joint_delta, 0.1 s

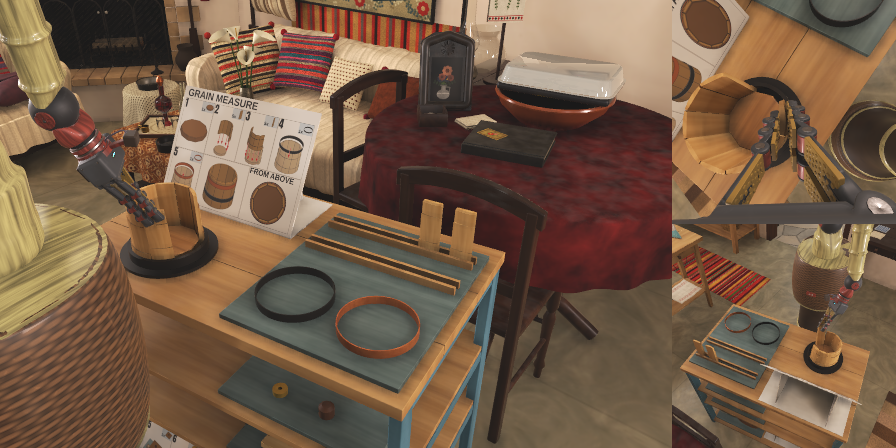R joints -37 -1 68 98 -79 26 -12, 431 154 152, 38 -25 -89, -79 -59 -17, 9. Torso joints 406. Base. Camera -274 -741 766, 72 46 -51, 53 -85 -1

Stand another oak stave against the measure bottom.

R500581412511586513404492 B500500500
